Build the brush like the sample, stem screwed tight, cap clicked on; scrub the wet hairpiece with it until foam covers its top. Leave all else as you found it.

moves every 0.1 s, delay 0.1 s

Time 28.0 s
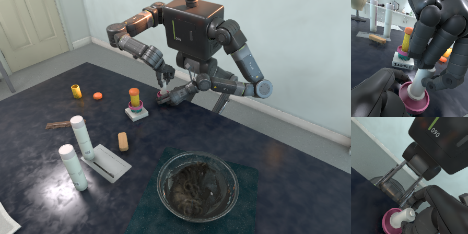C541 R487665510500600500550500586020t515529624i524564625m506563625r490543556l478542551e430617546 L488685510438561549564503577076t515499625i523408625m507407625r490460566l479461560e610672510

R501505501499500500500
R501505501
R500504502
R500499501t504521494i497487496
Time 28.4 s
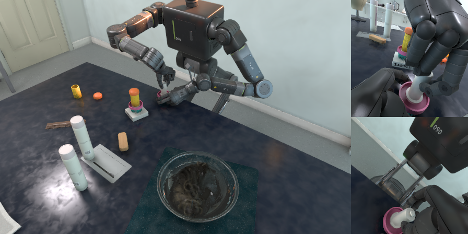C541 R487667510500600499550500586019t515529624i524564625m506563625r490543556l478542551e430618546 L488685510438561549564503577076t515499625i523408625m507407625r490460566l479461560e610672510

Rt504523492i497486495m500492497
hold
hold
hold
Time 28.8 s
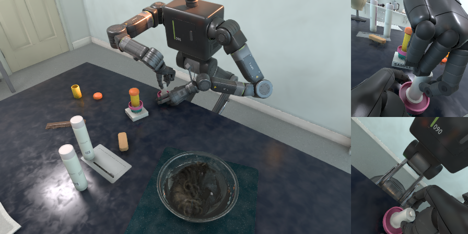C541 R488667510500600499550500586019t516529624i524564625m507563625r490543556l478542551e431618546 L488685510438561549564503577076t515499625i523408625m507407625r490460566l479461560e610672510

hold
Rt503521493m499493497 L499501501i500502500m500501500
Rt502519494i498487496m500494498 L499502501t500494500i500508500m500507500
Rm500494498 Lt500489500i500513500m500512500
Lt500489500i500513500m500512500
Lt500490500i500507500m500512500
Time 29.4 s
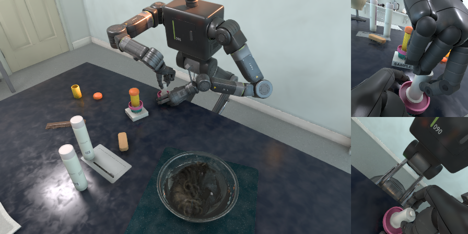C541 R488667510500600499550500586020t516529624i524564625m507563625r490543556l478542551e431618546 L488685510438561549564503577064t515494625i523415625m507414625r490460566l479461560e610672510

Lt500503500i500499500m500505500
Lt500501500i500501500m499500500
Lt500496500i500503500m500500499r500500499l500500499
Lt500490499i500506500m500503499r500500497l501500497
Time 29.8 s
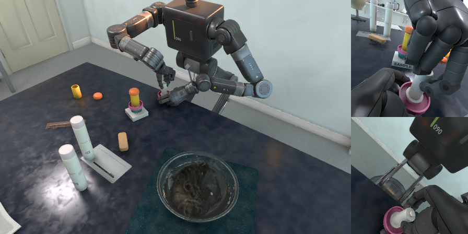C541 R488667510500600500550500586020t515529624i524564625m507563625r490543556l478542551e431618546 L488686510438561549564503577056t515491625i523418625m506422626r490460566l479461560e610672510

Lt501488499i500507500m500505499
Lt501490499r500500497l501499497
L500498501t501489499i499509499m500506499r500500497l501500497
Lm500506499l500500498
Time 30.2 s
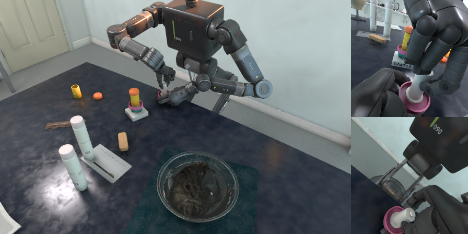C541 R488667510500600500550500586020t515529624i524564625m507563625r490543556l478542551e431618546 L488686510438561549564503577052t515488624i524420626m506423625r490460563l479461557e610672510

Lr500500497l500500498
Lt502489499l500500498
R499499501500501500500t503517495i498488496m500495498 Lr500499497l500499498
R499499501500502500500t502516495
R499499501500506500500t502515496i498489497m500496499
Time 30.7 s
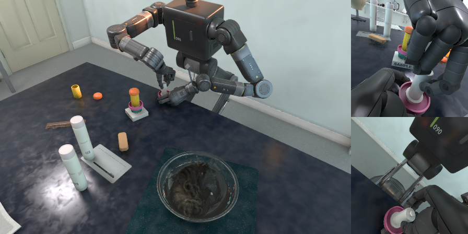C541 R487667510500600500551500586020t515529624i524564625m507564625r490543556l478542551e430618546 L488685510438561549564503577051t515488624i523421625m506424625r490460559l479460553e610672510

R500500502500513500500t502514496i498490497 Lr499499499l500499499
R500500502500525500500
R500500501499541500500t503514496e473503524
R499500501499551500500t503516495i498489496m500495498 Lr500499499l500499499
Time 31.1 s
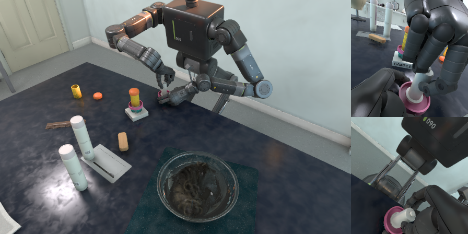C541 R488667510500600500565500576020t515529624i524564625m507564625r490543556l478542551e427620549 L488685510438561549564503577051t514488624i523421625m506424625r490459557l478459552e610672510

R499500501500556500500t504518495i498488497m500494498e465498536
R499500502500556500500t504518494i498488496
R500500501500557500500
R500500501499554500500e477480531
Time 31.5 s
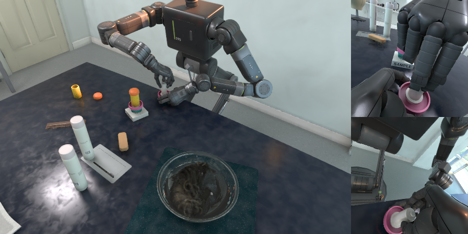C541 R487667510499600500599501515020t515529624i524564626m507564625r490543556l478542551e414619561 L487686510438561549564503577051t514488624i523421625m506424625r490458556l478458551e610672510

R500500501499548500500e484471523
R500500502499543500500
R500500502500541499500e496473509
R500500502500539499500
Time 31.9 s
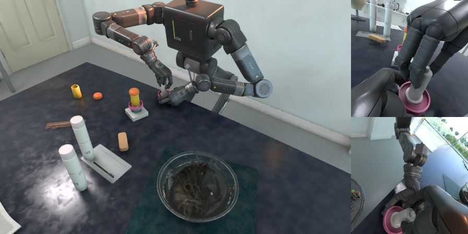C541 R487667510499600500587501450020t515529624i524564625m507564625r490543556l478542551e408610571 L488685510438561549564503577051t514488624i523421625m506424625r490458556l478458551e610672510

R500500501500539500500 Lt503488499r500499499
R500501501500541500500t503516496i498489497m500495498
R500500500500546500500t503518495i498488496e510507482
R500500500500550500500
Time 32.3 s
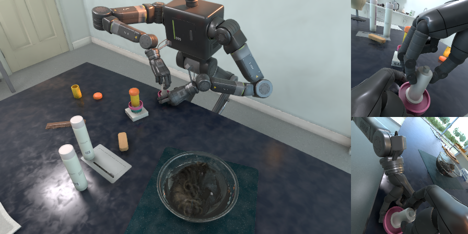C541 R487667510500600501549501413020t515529624i524564625m507564625r490543556l478542551e408606571 L488685510438561549564503577051t514488624i523421625m506424625r490457556l478458551e610672510

R500500500500554500500
R500501500500556500500e534509458
R500501500500557501500
R501501501501557501500e545497456
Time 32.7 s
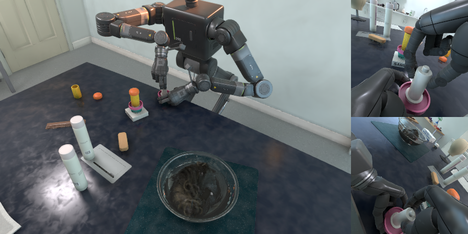C541 R487667510501600500481501402020t515529624i524564625m507564625r490543556l478542551e416609559 L488685510438561549564503577051t514488624i523421625m506424625r490457556l478458551e610672510

R500501501501557501500e545491461
R499501501501557501500e542497468
R499501501501557501500e539503474
R500501502501553501500e533496480
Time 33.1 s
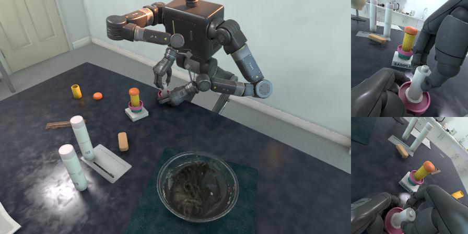C541 R487667510501600500419501442020t515529624i524564625m507564625r490543556l478542551e432608544 L488685510438561549564503577051t515488624i523421625m506424625r490457556l478458551e610672510

R500501501501543501500e526488486
R499501501501528501500t502509498i499494499m500497499e516489492
Rt501500500i500499500m500499500 Lt503489499
R500501501501499500500t500499500i500501500m500501500
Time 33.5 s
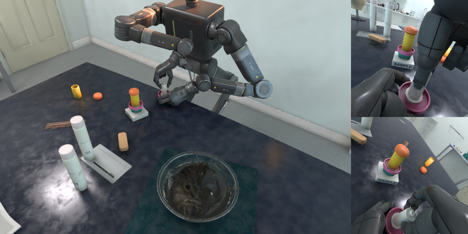C541 R487667510500600499400500497020t514529624i524564625m507564625r490543556l478542551e442605539 L488685510438561549564503577051t515488624i523420625m506424625r490457556l478458551e610672510

R500501501501488500500t501499500i500502500m500502500
R500501502501475500500t501499500i500503500m500503500
R500500502501459500500t500498500i500503500m500503500e480499511
R500499502501448500500t500493500i500507500m500508500r500498504l500499503e469509518
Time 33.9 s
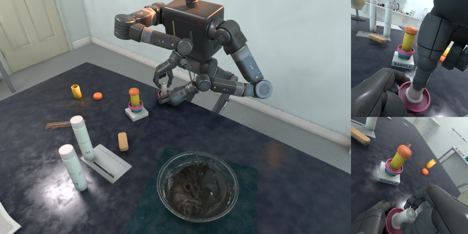C541 R487668510500600500401500484025t515526624i524566625m507566625r490543556l478542551e441604539 L488685510438561549564503577051t516488624i523421625m506424625r490457556l478458551e610672510

R499498501500445500500t500494500r500499503
R499499501500445499500r500498507l501498506
R500499501500444500500r500500504l500499503 Lt500489500
R500499501500444500500r500500504l501498503
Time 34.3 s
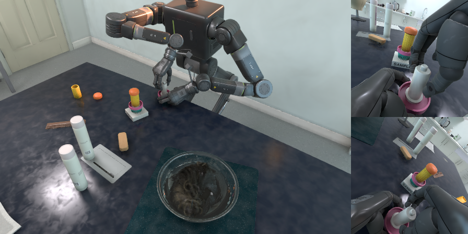C541 R487668510500600501437501422038t515520624i524573625m507573625r490542560l478540554e428604548 L488685510438561549564503577051t517488624i523421625m506425625r490457556l478458551e610672510

R500498501500444500500r500500502l501499503e462493541
R499498501500445499500r500500502
R500498501500447499500e474489536
R499498501500450499500r500499501l500500501 Lt500488499i500507499
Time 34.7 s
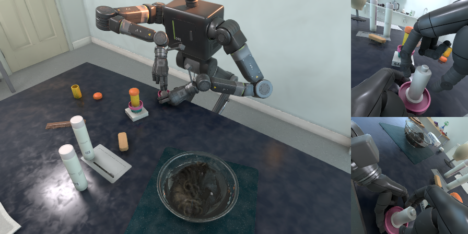C541 R487668510499600501508501400039t515520624i524573625m507573625r490541564l479539558e413601563 L488685510438561549564503577051t516489625i523421625m506425625r490457556l478458551e610672510

R499498500500457499500r500499501
R499499499500463499500
R500499499500466499500
R500498499500466499500r500500501
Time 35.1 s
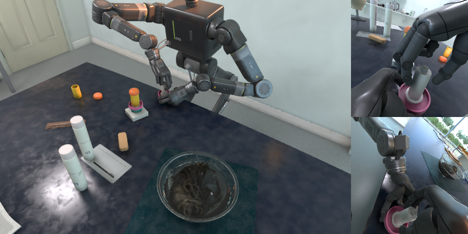C541 R487667511499600501563502423039t515520624i524573625m507573625r490540565l479539559e409597570 L488685510438561549564503577051t516488625i524421625m506425625r490457556l478458551e610672510

R500498500500466499500e498525497
R500498501500464499500
R499499501500458500500
R500499501499452500500
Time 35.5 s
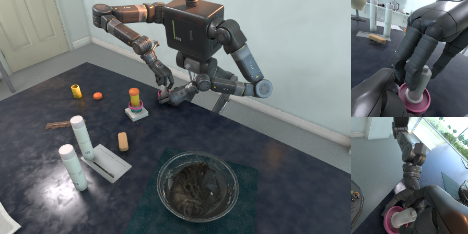C541 R487667510499600501591501459039t515520624i524573625m507573625r490540566l479539559e409604569 L488685510438561549564503577051t516488625i524421625m506425625r490457556l478458551e610672510

R501499501499447500500e521522470
R501499501500445500500
R500499501500443500500e533507462
R500499501500443500500
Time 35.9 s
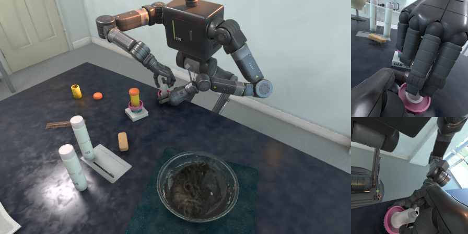C541 R487667510499600500597501526039t515520624i524573625m507573625r490540566l479539559e416613559 L488685510438561549564503577051t516488625i524421625m506425625r490457556l478458551e610672510

R500499501500450500500e533498469
R500499501500460501500 Lt499488499
R499499501499475501500
R499499501
